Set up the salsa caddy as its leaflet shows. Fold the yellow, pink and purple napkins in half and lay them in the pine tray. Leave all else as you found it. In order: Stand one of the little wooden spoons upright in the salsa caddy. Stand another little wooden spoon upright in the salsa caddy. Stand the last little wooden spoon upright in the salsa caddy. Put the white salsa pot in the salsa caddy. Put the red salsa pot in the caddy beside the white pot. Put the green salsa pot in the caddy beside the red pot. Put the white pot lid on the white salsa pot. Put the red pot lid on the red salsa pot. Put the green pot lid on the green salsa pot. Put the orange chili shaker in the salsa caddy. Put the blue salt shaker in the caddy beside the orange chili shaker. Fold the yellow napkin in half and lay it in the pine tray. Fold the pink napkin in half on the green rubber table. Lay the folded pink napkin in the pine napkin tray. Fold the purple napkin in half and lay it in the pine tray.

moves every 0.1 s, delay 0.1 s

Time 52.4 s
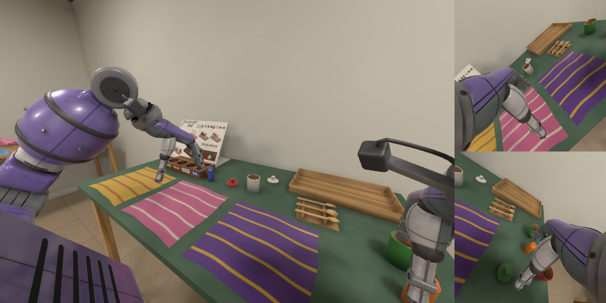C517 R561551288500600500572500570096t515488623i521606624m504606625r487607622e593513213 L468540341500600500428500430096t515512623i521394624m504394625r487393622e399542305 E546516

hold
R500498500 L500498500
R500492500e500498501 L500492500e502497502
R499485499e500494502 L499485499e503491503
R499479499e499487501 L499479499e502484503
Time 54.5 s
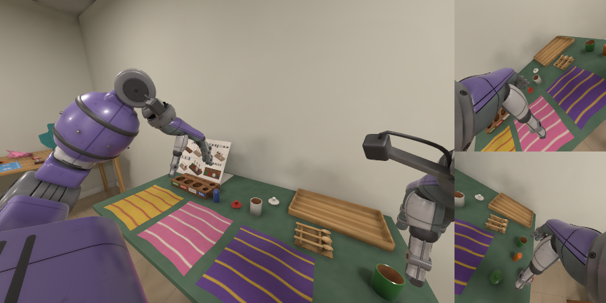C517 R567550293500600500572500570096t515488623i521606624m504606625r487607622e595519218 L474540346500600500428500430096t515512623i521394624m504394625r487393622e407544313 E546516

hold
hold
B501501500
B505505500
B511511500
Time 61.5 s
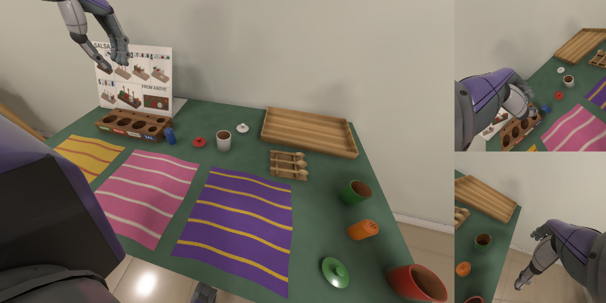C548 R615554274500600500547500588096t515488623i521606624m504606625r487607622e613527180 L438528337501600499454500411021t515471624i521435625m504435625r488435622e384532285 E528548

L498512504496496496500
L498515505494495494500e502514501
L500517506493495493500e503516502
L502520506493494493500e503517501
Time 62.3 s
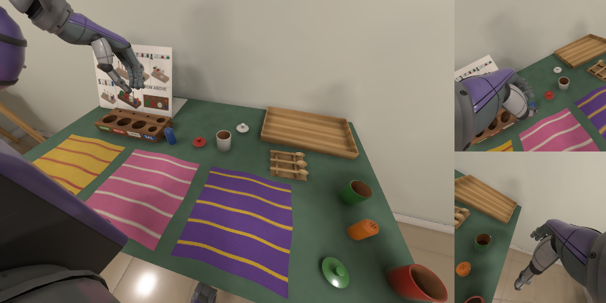C548 R615554274500600500547500588096t515488623i521606624m504606625r487607622e613527180 L441545341523595478468487406021t515471624i521435625m504435625r488435622e387546286 E528548

L520532507488494491500e514525508
L527534506487495491500e517527510
L533533506487497492500e520526512
L540532504487498492500e524525514
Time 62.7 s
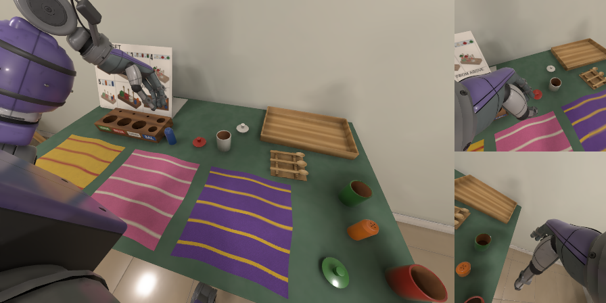C548 R615554274500600500547500588096t515488623i521606624m504606625r487607622e613527180 L453559343537585463472472408021t515471624i521435625m504435625r488435622e394557291 E528548

L548531502486499493500e528524516
L553528499487500495500e531521518
L560525496487502496500
L564522492488503497500
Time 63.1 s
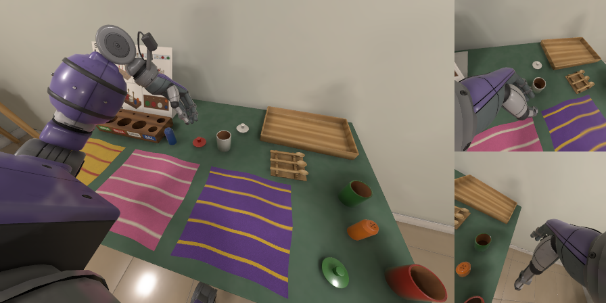C548 R615555274500600500547500588096t515488623i521606624m504606625r487607622e613527180 L476571343543573446468456416021t515471624i521435625m504435625r488435622e408566299 E528548

L568519488489504499500e541511522
L570515484491505502500e542505522
L571512479493506504500e545500522
L569509475496507505500e546496521
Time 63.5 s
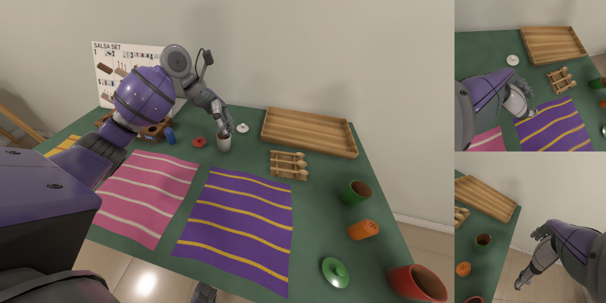C548 R615554274500600500547500588096t515488623i521606624m504606625r487607622e613527180 L506577335536565433463444426021t515471624i521435625m504435625r488435622e427569308 E528548

L566507471498507507500e546491520
L562506469500507509500e547486518
L555506469503506510500e545482515
L550507469506506511500e544478513
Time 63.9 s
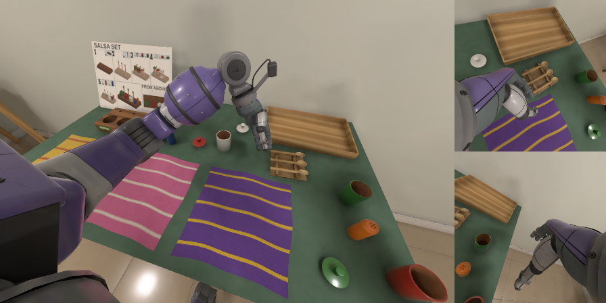C548 R615554274500600500547500588096t515488623i521606624m504606625r487607622e613527180 L532580322520568429463438430021t515471624i521435625m504435625r488435622e447563317 E528548

L542507471508505511500e542474511
L537508473511504512500e540473508
L531509477513503512500e539471505
L524509483514503511500e535470502
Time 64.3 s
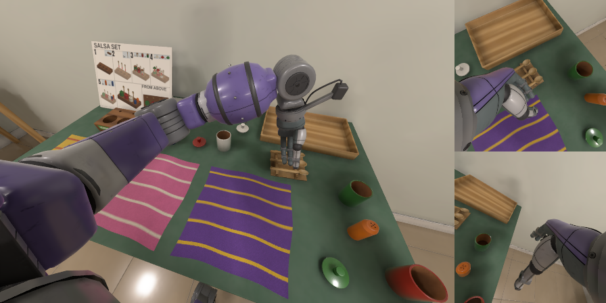C548 R615554274500600500547500588096t515488623i521606624m504606625r487607622e613527180 L546584312504578438468442425021t515471624i521435625m504435625r488435622e461554320 E528548

L519509489516502511500e533469500
L515509494516501510500e529469498
L512507498517500509500e527470496
L508505503518499507500e525473494
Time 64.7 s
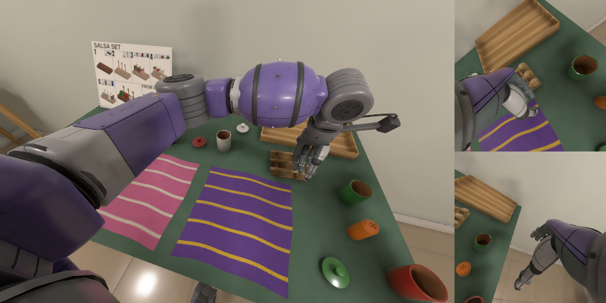C548 R615554274500600500547500588096t515488623i521606624m504606625r487607622e613527180 L554588309488591461475459412021t515471624i521435625m504435625r488435622e479538319 E528548

L505504507517499507500e522474493
L503502510516499506500e518475493
L502500512516499505500e515477493
L502498512515499504500e515481492
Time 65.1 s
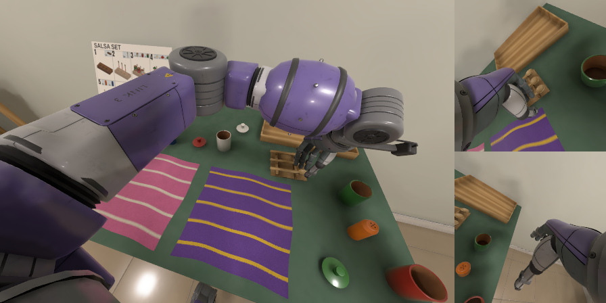C548 R615554274500600500547500588096t515488623i521606624m504606625r487607622e613527180 L555590313480596481479477405021t515471624i521435625m504435625r488435622e485529317 E528548

L501497512513499503500e511483493
L500497512511499503500e508486494
L500497511509499502500e509488494
L500497508507500501500e507489495
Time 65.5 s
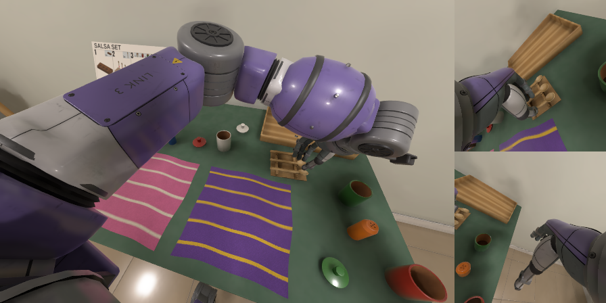C548 R615554274500600500547500588096t515488623i521606624m504606625r487607622e613527180 L555589320475597500482495402021t515471624i521435625m504435625r488435622e492521313 E528548

L500498505505500501500
L500498503
hold
hold
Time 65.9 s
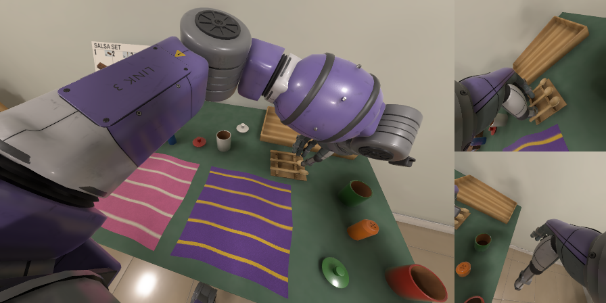C548 R615554274500600500547500588096t515488623i521606624m504606625r487607622e613527180 L555588322475597504482500402021t515471624i521435625m504435625r488435622e492519313 E528548

hold
L499505500
L497511500
L496516501
L495519501501500500500
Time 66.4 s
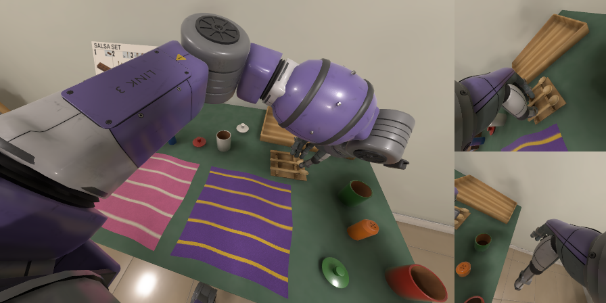C548 R615554274500600500547500588096t515488623i521606624m504606625r487607622e613527180 L554592322475597504482500402021t515471624i521435625m504435625r488435622e492521313 E528548

L495521501
L495521501e499508501
L495521501
L495520501
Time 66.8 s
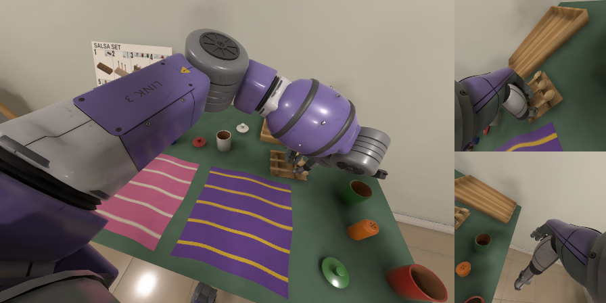C548 R615554274500600500547500588096t515488623i521606624m504606625r487607622e613527180 L552601322474597505482500402021t515471624i521435625m504435625r488435622e492526314 E528548

L496515501
L497512500
hold
L499501500
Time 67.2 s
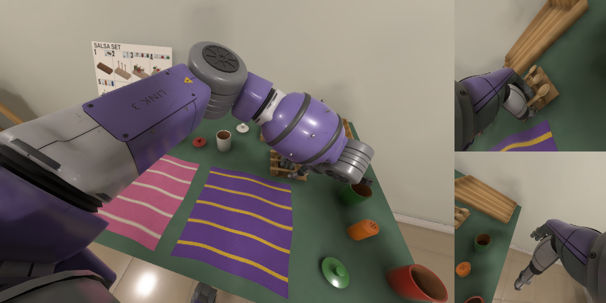C548 R615554274500600500547500588096t515488623i521606624m504606625r487607622e613527180 L551606322474597505482500402021t515471624i521435625m504435625r488435622e492529314 E528548

hold
hold
Lt500498500i500502500m500503500r500503500
Lt500496500i500504500m500505500r500505500
Li500504500m500505500r500505500
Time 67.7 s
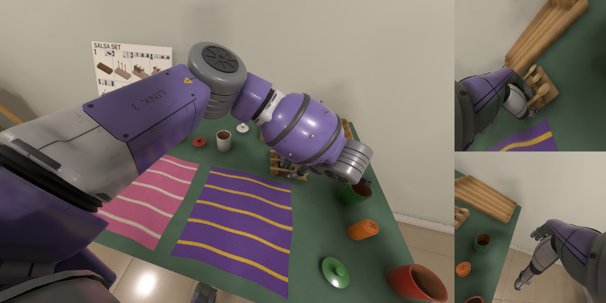C548 R615554274500600500547500588096t515488623i521606624m504606625r487607622e613527180 L551606322474597505482500402019t515470624i521436625m504437625r488436622e491529314 E528548

Lt500497501i500505500m500505500r500505500
Lt500497501i500505500m500505500r500505500
Lt500496500i500505500m500505500r500505500
Lt500494500i500505500r500505500
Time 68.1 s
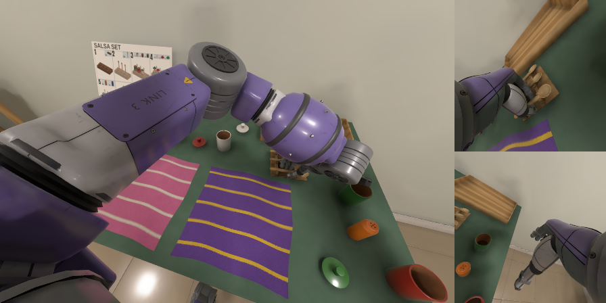C548 R615554274500600500547500588096t515488623i521606624m504606625r487607622e613527180 L551606322474597505482500402010t515467625i521441625m504442626r488442622e491529314 E528548

Lt500499499i500505500m500500499r500506500
Li500506500
Lt501492498i500503499m500504499r500502499
Lt501485496i499504497m500505499r500502499
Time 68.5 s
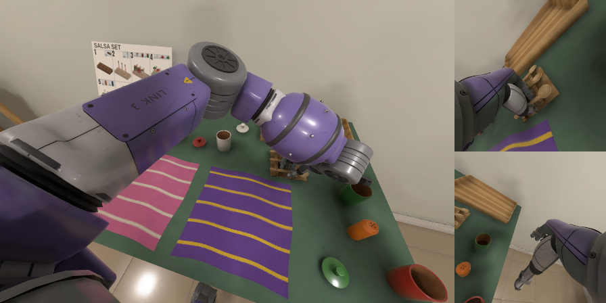C548 R615554274500600500547500588096t515488623i521606624m504606625r487607622e613527180 L551606322474597505482500402007t515467625i521446627m504443625r487448622e491529314 E528548

Lt502481494i499507496m500506498
hold
Li500508496m501507497r501502499
Lt501485495
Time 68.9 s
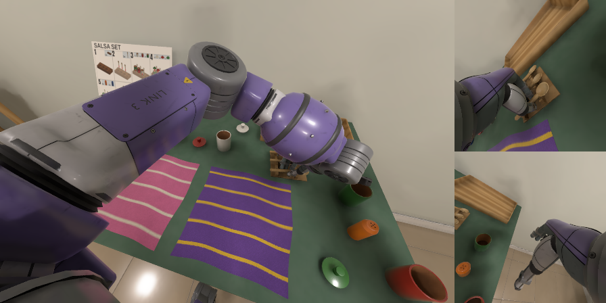C548 R615554274500600500547500588096t515488623i521606624m504606625r487607622e613527180 L551606322474597505482500402002t516463624i521446625m504445626r487448622e491529314 E528548

Lt500485495
hold
hold
L501501500e493517503
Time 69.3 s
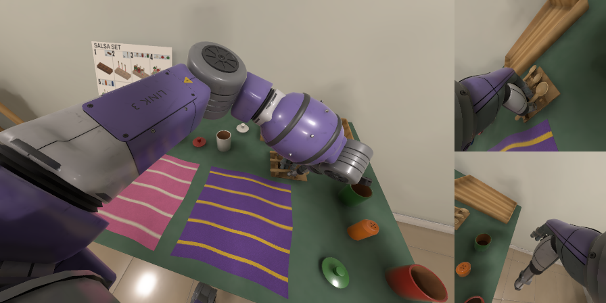C548 R615554274500600500547500588096t515488623i521606624m504606625r487607622e613527180 L551606322474597505482500402002t516463624i521447625m504445626r488448621e491529314 E528548

Le489536504
Le487543502
Le488544498
Le490544494
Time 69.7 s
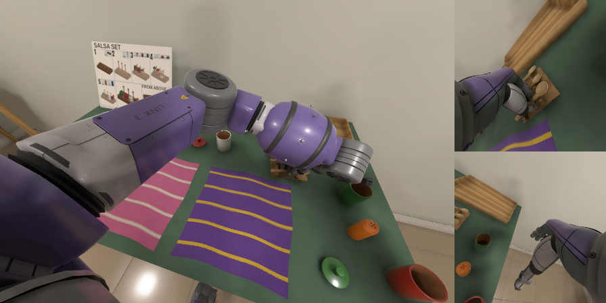C548 R615554274500600500547500588096t515488623i521606624m504606625r487607622e613527180 L551606322474597505482500402001t516463624i521447625m504445625r488448621e487545315 E528548

Le492543490
Le494541486
Le497540483
Le499539480
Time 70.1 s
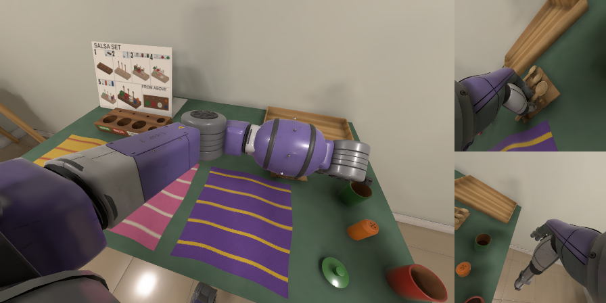C548 R615554274500600500547500588096t515488623i521606624m504606625r487607622e613527180 L551606322475597505482500402001t516462624i521447625m504446625r488449621e484563309 E528548

Le500535477
Le502533474
Le504531472
Lt499486495i499506498m500507497r500501500e506529470
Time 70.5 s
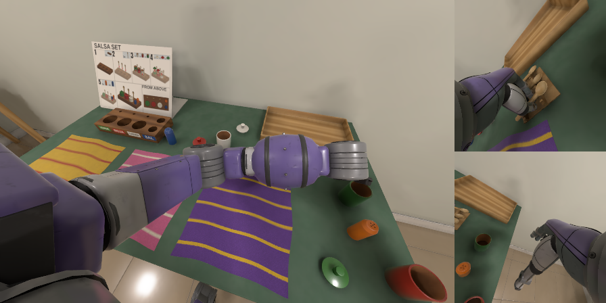C548 R615554274500600500547500588096t515488623i521606624m504606625r487607622e613527180 L551606322475597504482500402001t516462624i521447625m504446625r488449621e485577299 E528548

L500499500e508525469
L500491500e510516474
L500480499e515512471
L499468500t501489496i500506498r500502499e524509462
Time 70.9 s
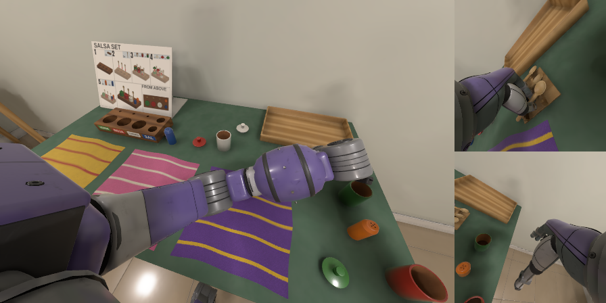C548 R615554274500600500547500588096t515488623i521606624m504606625r487607622e613527180 L551603322475597505482500402000t514458623i521448624m504449624r488449621e490584287 E528548

L496462502501500500500m500501500e528504462
L487464508503497497500e517501477
L478472515505494494500e501503493
L471478521507492492500e488506505
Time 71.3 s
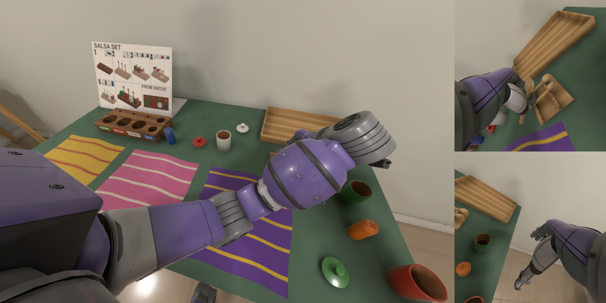C548 R615554274500600500547500588096t515488623i521606624m504606625r487607622e613527181 L547589325478597506485503401000t515457623i522449625m504450624r487450621e496586277 E528548

L467483524508491491500e479508513
L465485525508491490500e474507518
L466486524507491490500e472505520
L466486524507491490500e470503521
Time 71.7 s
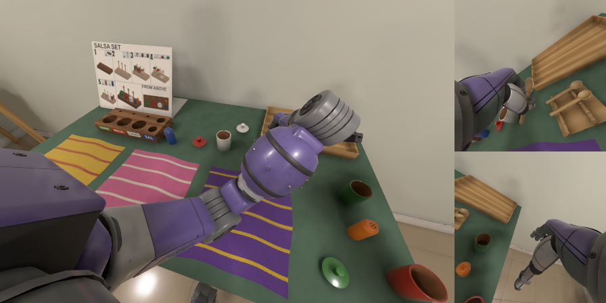C548 R615554274500600500547500588096t515488623i521606624m504606625r487607622e613527180 L534581335491599515499515401000t515457623i522449625m504450624r487450621e486589283 E528548

L465485525507491490500e472503517
L465485525507491490500e477504510
L467486523507491490500e480505506
L465487523507491490500
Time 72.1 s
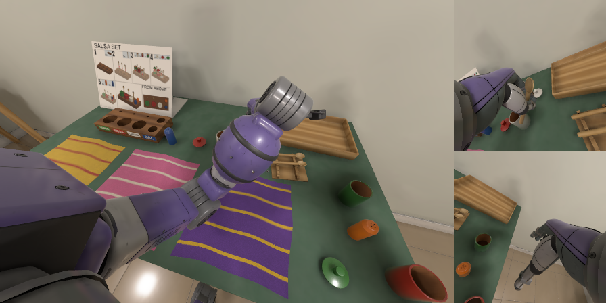C548 R615554274500600500547500588096t515488623i521606624m504606625r487607622e613527180 L519575346504597525515524404000t515457623i522449625m504450624r487450621e476591288 E528548

L464488523507491490500
L464490522507491490500r501500500
L463491520508491490500
L461493519507492490500i499507497e476506498
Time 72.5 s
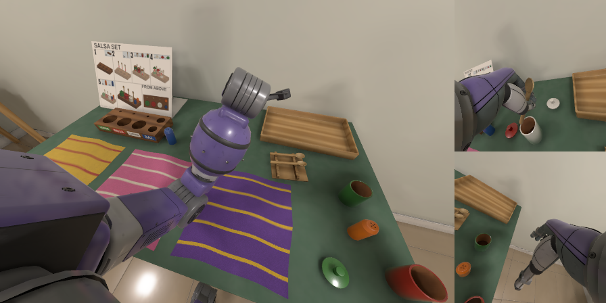C548 R615554274500600500547500588096t515488623i521606624m504606625r487607622e613527180 L504570356515592536532530410000t515457623i522449625m504450624r488449621e467593289 E528548

L461496517506492491500e466504503
L460498516506492492500r499500500e464504501
L459499515506493492500e471506494
L458500513506493492500e477507489
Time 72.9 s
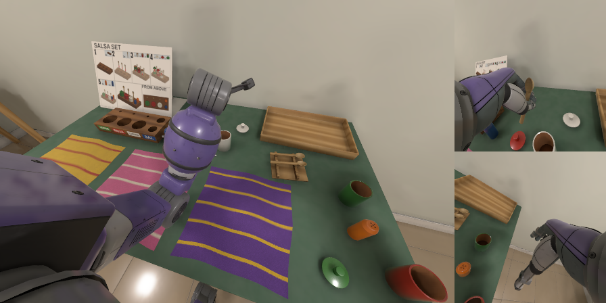C548 R615554274500600500547500588096t515488623i521606624m504606625r487607622e613527180 L489568363521587545544532417000t515457623i522449624m504450624r488449621e457594289 E528548

L458501512506493492500m500502499e479507488
L458501513506493492500
L458502513506493492500
L458502513506492492500t501494498i499504498m500500499
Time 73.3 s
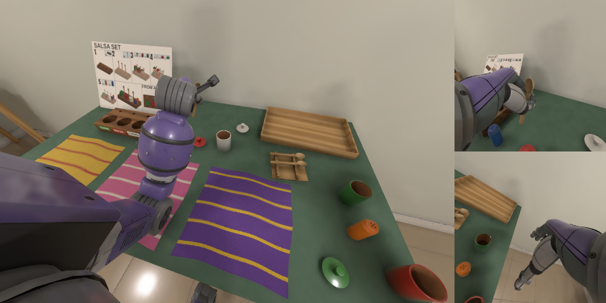C548 R615554274500600500547500588096t515488623i521606624m504606625r487607622e613527180 L469568370527578556558533426000t515457623i522449624m504450624r487449621e445598283 E528548

L459502512506492492500
L459502512506493492500i499503499
L458502512505493492500t501496499i500502499m500500501
L457502513505492492500t501495499i500503499e488500494
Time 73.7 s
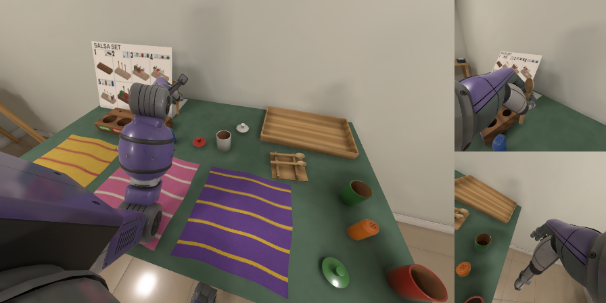C548 R615554274500600500547500588096t515488623i521606624m504606625r487607622e613527180 L451568376530569565570531435000t515458623i521448625m504449624r487449621e441599279 E528548

L457502513506492492500m500501500e489500496
L458502512506493492500t501494498i499504499
L459502512506493492500t501493497i499505498m500502499
L458501513506492491500r500501500
